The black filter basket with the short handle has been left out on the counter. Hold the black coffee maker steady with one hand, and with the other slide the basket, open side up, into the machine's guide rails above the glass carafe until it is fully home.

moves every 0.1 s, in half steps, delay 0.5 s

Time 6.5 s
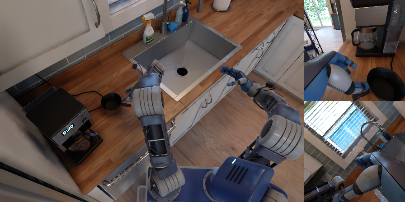C558 R587667387401485501500507600080t513490603i518589604m503590605r489590602e598632302 L472720393433573515521500598026t512487604i513435605m505463562r492466555e502648342

L500530498t501487497i501514497m500500498r500500498
L500524498t500496499i500505499m500500499r500500499
L500518498t501490498i501510498m500500498r500500498
L500510498t499506502i499493502m500500501r500500501
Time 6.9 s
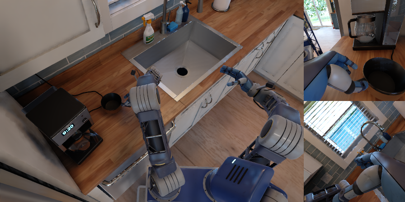C558 R587667387401485501500507600080t513490603i518589604m503590605r489590602e598632302 L470733394433573515521500598019t512483605i513439605m505463562r492466555e499654348

Lt499507502i499492502
Lt499508502i499491502
Lt501488497i502513497m500500499r500499500
Lt503472490i504529489m500500497r500500498
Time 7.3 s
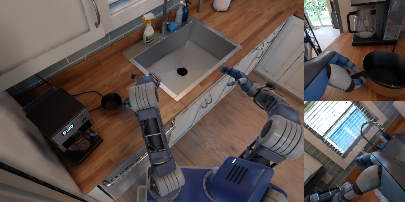C558 R587667387401485501500507600080t513490603i518589604m503590605r489590602e598632302 L470739394433573515521500598007t513475603i513447604m505463561r492466554e498656351

Lt505463483i507537481
Lt504471486i504527485m500500497r500500498
Lt505473488i501524487m500500497r500500498
Lt507472487i504525487r500500498
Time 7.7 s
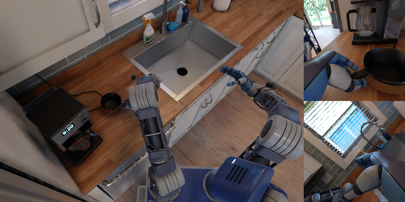C558 R587667387401485501500507600080t513490603i518589604m503590605r489590602e598632302 L470740394433573515521500598017t512481605i512440606m505463562r492466555e498657351

Lm500500497r500500498
Lt505471486i505526486r500500498
Lt505470486i506527486m500500498r500500498
R486508496502496496500t500511501i500488501m500488500r500488500 L500490496t505470485i506528485m500500498r500499498
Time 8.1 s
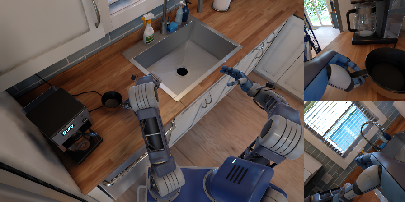C558 R587667387401485501500507600080t513490603i518589604m503590605r489590602e598632302 L470740394433573515521500598004t511473603i514450604m505463558r491466553e498656351

R462526495507486489500 L505474491500498502500t505469484i506528484r500499498
R436544492514476484500t500513501i500487500m500488500r500489500 L512456481500496502500i506529484m500499498r500499498
R417556488519468478500t500511500i500490500m500488500r500489500 L522440468500494502500e513466463
R405564486523464477500t500512500i500488500m500488500r500488500 L528434455500494504500
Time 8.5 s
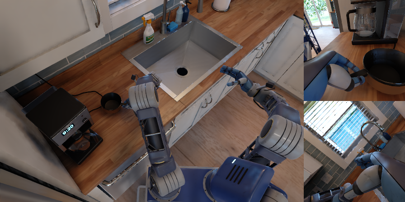C558 R587667387401485501500507600080t513490603i518589604m503590605r489590602e598632302 L470740394433573515521500598004t512473604i513449604m505463555r492466550e498656351

R401566486525464477500t500512500i500488500m500488500r500489500 L533436446500492504500
R400564482527464479500t500511500i500489500m500488500r500488500 L533442442498492504500
R400562480529462479500t500509500i500495500m500495500r500495500 L532446437497494506500
R400560480528462481500t500503500i500496500m500495500r500495500 L530448433499494506500
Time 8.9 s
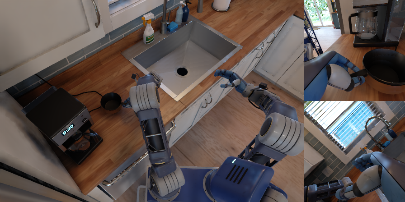C558 R577674386401494488488501599061t513502605i518575605m503577605r490577602e599633307 L472734391433573513520500598005t512473604i513449604m505463553r491465548e500651346

R400556478528464483500t500503500r500497500 L530450433501494504500
R400552478532466484500t500505499i500495499m500497499 L527450431501494504500
R398548475534466486500t500501500i500499500m500499500 L525452429501494504500
R397544473534466488500t500501500 L521452426
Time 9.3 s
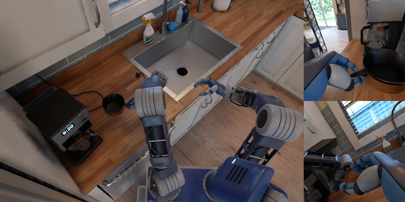C558 R556690382409515462460486591033t513516605i518561606m503562606r490563602e600636318 L478720380430571509515502599005t512473604i513449604m505462553r491465547e507642334

R397542473533466490500t500499500i500502500 L517454426502496502500
R395540471535466490500i500501500 L511454425504496502500
R393540469537468491500 L505454424504496500500
R391538466539470493500 L497454423502496498500
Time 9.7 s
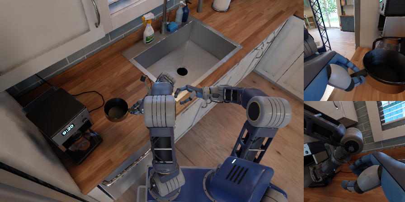C558 R534703377425537445435474571024t513521604i518557605m503558605r490559602e596640329 L485710365427568507511501599005t512473604i513449604m505462553r491465547e515635319

R391538466539470495500 L489456424502496498500
R390538464541470497500 L479456427502494496500
R390538462541472497500 L466458429501492494500e547512429
R390540460540472499500 L454462434499492492500
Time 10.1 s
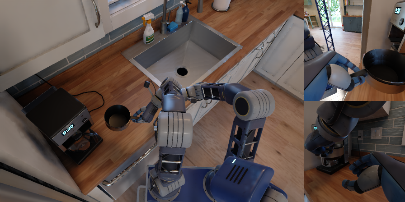C558 R512713371444557440417465543025t513520604i518558605m503559605r490559602e587644338 L488700349426567507508499600005t512473604i513449604m505462553r491465547e525631299

R390538458542474501500 L445466441499490490500
R388538458544476501500 L436472448503488488500
R391540456544476501500 L427484455508486487500
R396540457542480503500 L431502469
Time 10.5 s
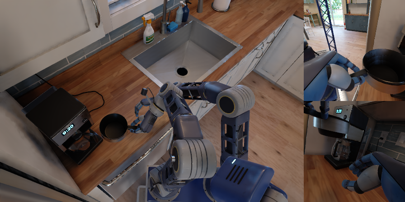C558 R488723364460576448409459511026t513520604i518558605m503559605r490559602e574650344 L484690333428569506505497600005t512473604i513449604m505462553r491465547e535632280

R404538460536484504500 L447522487498504504500
R424534466526488503500 L470532500493512509500
R452530478e458524495 L487528506491514509500
R475526487504500502500e476518499 L497516506493512507500
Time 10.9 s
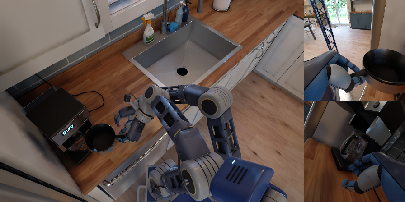C558 R464732356469589468410461479026t513520604i518558605m503559605r490559602e557658345 L472684321434575501496495600005t513473604i513449604m505462553r491465547e538633276

R487522490e487516504
R493518493500500500500 L502500498
R495514495
R498514498
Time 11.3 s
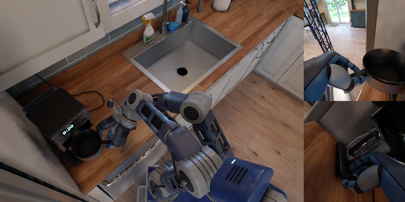C558 R445741349470594485414466461026t513520604i518558605m503559605r490559602e544665344 L462689319433575502499497600005t513473604i513449604m505462553r491465547e535632279

Rm500503502
hold
hold
Rm499504502 L492498501498506502500
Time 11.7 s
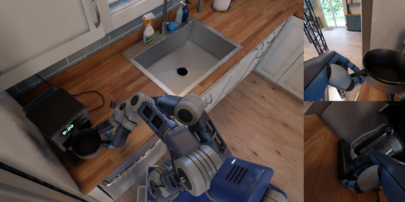C558 R442745347469594486415466461025t513520604i518558605m504557604r490559602e542667344 L461691320432573502503500600005t513473604i513449604m505462553r491465547e535632279

Rm499504503 L481498504496512501500
Rm499505503 L469496508496520501500
L458496511498526502500
Rm500505503 L452498510498530502500
